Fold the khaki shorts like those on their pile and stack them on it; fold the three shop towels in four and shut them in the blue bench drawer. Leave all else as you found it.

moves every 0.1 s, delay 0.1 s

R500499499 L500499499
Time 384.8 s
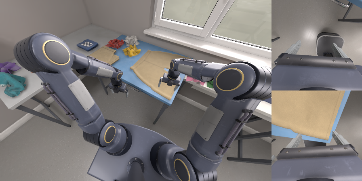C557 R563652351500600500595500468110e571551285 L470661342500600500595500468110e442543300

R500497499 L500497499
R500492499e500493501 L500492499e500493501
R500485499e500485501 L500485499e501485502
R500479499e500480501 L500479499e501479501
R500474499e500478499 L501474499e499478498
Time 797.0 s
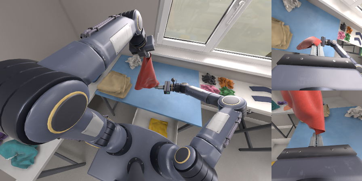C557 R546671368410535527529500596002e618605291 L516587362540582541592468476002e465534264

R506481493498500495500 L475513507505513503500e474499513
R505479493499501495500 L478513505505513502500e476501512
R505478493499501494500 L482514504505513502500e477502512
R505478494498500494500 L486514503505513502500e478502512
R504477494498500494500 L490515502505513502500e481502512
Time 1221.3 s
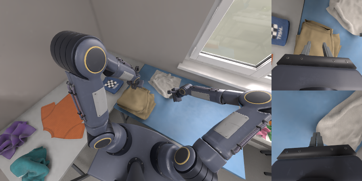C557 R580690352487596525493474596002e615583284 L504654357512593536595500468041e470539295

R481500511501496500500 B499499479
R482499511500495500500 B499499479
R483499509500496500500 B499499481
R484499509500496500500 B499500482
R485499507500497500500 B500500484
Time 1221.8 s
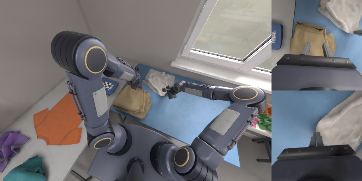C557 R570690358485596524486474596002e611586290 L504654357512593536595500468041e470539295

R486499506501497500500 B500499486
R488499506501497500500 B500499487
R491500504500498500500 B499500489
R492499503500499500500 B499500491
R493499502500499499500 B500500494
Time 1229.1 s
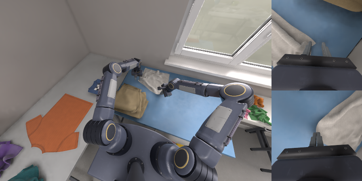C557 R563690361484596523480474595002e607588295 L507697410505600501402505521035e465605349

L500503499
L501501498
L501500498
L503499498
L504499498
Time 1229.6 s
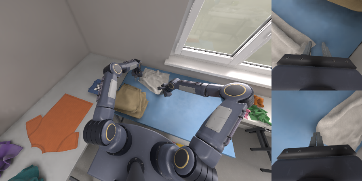C557 R563690361484596523480474595002e607588295 L507698410505600501402505521035e466606349

L505499498
L506499498
L507499497
L507499497
L505499498
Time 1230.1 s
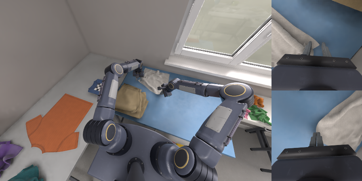C557 R562690361484596523480474595002e607588295 L511698409505600501402505521035e468606349

hold
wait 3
L500500499
L500501499
L499502499
hold
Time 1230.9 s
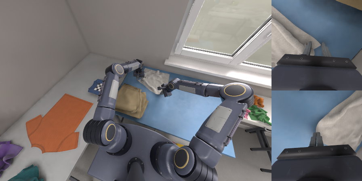C557 R562690361484596523480474595002e607588295 L512699409505600501402505521035e469606349

hold
L500500498
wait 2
L500500498499500499497
L501500498
hold
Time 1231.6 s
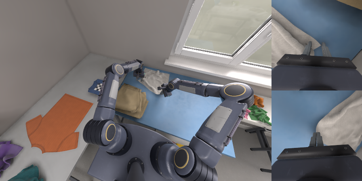C557 R562691362484596523480474595002e607588295 L511699409505600500402505522035e469607349

hold
L501500499500500499492
L502500499500500498490
hold
L501500498500500499495
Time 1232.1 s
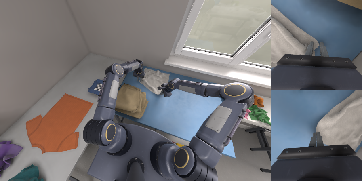C557 R563690362484596523480474595002e607588295 L512699409507600500403506521023e468607350

L502500498500500498500
L501500499500500498497
hold
L501500499500500498497
hold
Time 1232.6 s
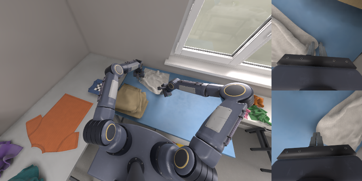C557 R563690362484596523480474595002e607588295 L512699409509600500403508522013e468607350

L500500499
hold
hold
L500500499500500500494
L500500499500500500494
L499500499500500500495
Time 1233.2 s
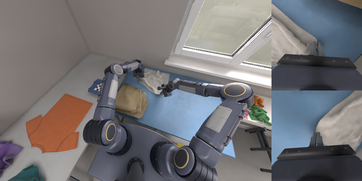C557 R563691362484596523480474595002e607588295 L513699409510600499403509522004e467607350

hold
hold
hold
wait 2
R500497499499501499500 L499495499501499502500
R500495500498501499500 L499490499501497504500
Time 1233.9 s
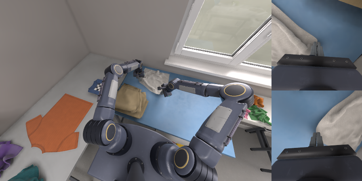C557 R563690361484596523480474595002e607588295 L512699409510600499403509521002e467607350

R501493500498501499500 L500486499501496505500
R502492499497502499500 L501485498500496504500
R502490499497503499500 L501484497500496504500
R501489499497503499500 L501484497500495503500
R502488499497503499500 L502482497499494502500
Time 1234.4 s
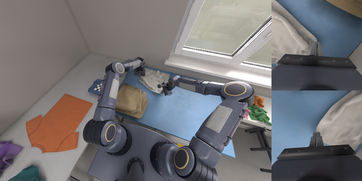C557 R563686362487598518484480597002e605586295 L513691408502600501401501513002e471601348

R503487498497503499500 L502482496499493502500
R504486497497503499500 L503481495499492501500
R506484497497503498500 L505479494499491500500
R509482496496504498500 L507477493499490500500
R512479495495505499500 L509476491498488500500
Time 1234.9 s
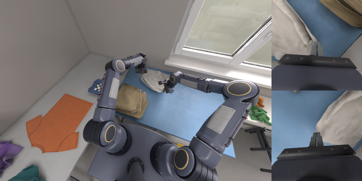C557 R566678361491599513490487599002e604581293 L515681406500600499400500498001e472595346

R515476494495506499500 L511474489498486500500
R516476493495505499500 L512474488498485500500
R518474493495505499500 L514472487498485499500
R519473493495506499500 L514472486497485499500
R518473492496506499500 L514472486497484499500
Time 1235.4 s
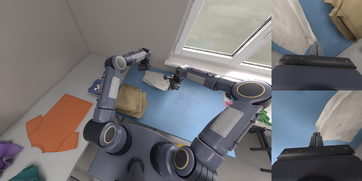C557 R576665358493600504500496600002e605575288 L522667400502600495404500471001e474586343

R518473493496506499500 L513472487498484499500
R517474493497505499500 L512473487498486499500
R516475493498505499500 L511474487498487499500
R515476493499505499500e503493490 L509475487498487500500
R514476494499504499500e503493490 L508474487498487499500
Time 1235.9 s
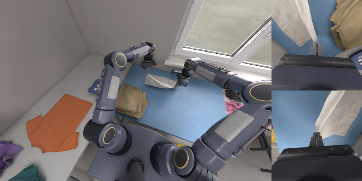C557 R585651354495600501510500599002e606569281 L529652394505600492416500446001e476578339

R512477494500504498500e501493491 L507476487499488499500
R512477494500504498500e499492491 L507476487499489499500
R512478493500504498500 L507476487499489499500
R511477494500503499500 L507476487499489499500
R511477493499503499500 L506476486499489499500
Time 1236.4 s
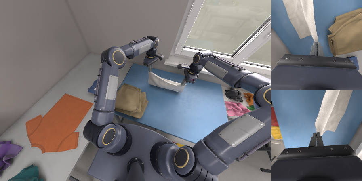C557 R591639351498600501517500599002e606564275 L533639387508599492429500429001e475570334

R511477493499504498500 L505477486499489499500
R510478493500504498500 L505477486499489499500
R510478493500503499500 L505476486499490499500
R510478493500503499500 L505477485499491499500
R510477494500503499500 L506477485500491499500
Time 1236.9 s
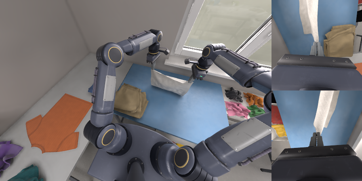C557 R597627348500600500523500597002e605559270 L536627380512599492444500417001e474563329

R509477494500503500500 L505477485500491500500
R509478493500503500500 L504478485500492500500
R508479493500503500500 L504479485500492500500
R508480493499503500500 L503479485500492500500
R508480493499503500500 L503480484500493500500
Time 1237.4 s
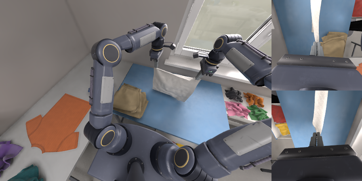C557 R603616345500600500528500596002e604556267 L539616373513599494458500409001e473556323

R507479493500503500500 L502480484500494500500
R506479493500503500500 L502479483499494500500
R506481494500503500500 L502481484499494500500
R504488496 L501488490
L499496496500499500500
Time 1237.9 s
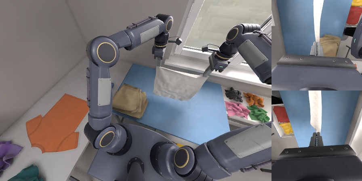C557 R606607343499600500533500594002e603554264 L540607365513599495467500406001e472552318

R499499499 L499499499
hold
hold
hold
hold
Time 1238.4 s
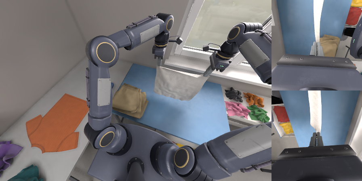C557 R606606342500600500533500595002e603554264 L541606365513599495467500406001e472552317

hold
L498500499
hold
hold
hold
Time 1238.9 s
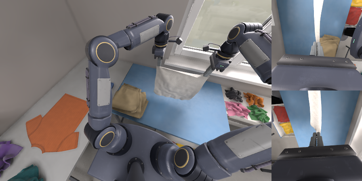C557 R606606342500600500533500595002e603554264 L540607365513599495467500406001e472552317

hold
B498498500
B491492500
R499499497 B482483499
R500498495 B473475499
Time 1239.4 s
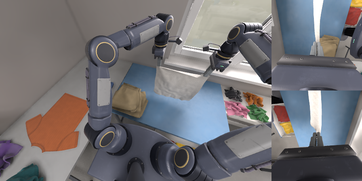C557 R606607342500600499533501595002e603554262 L540607364514599495467499406001e473551316

B465468499
L501499498 B459463499
B455458498
B452456498
B453456498
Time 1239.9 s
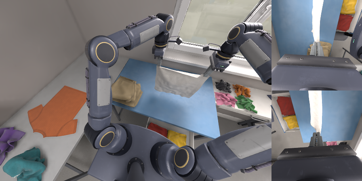C557 R606606342500600500533500595002e602554264 L540606365513599495467500406001e472551317

B453457499
B456459499
B460463499
B467469499
B475477499
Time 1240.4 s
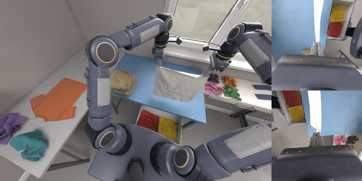C557 R606606343499600500533500594002e602554265 L540606366513599495467500406001e472552319

B483484499
B491492499
hold
hold
hold
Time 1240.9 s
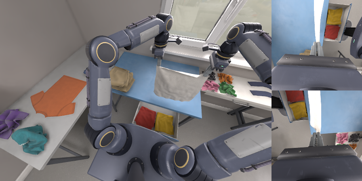C557 R606607343500600500533500595002e603554264 L540607365513599495467500406001e472552318

hold
hold
hold
hold
hold
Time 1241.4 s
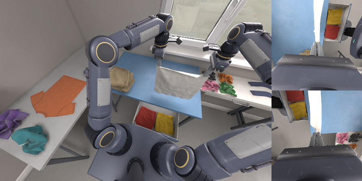C557 R606606342500600500533500595002e603554264 L540607365513599495467500406001e472552317

hold
hold
hold
hold
hold
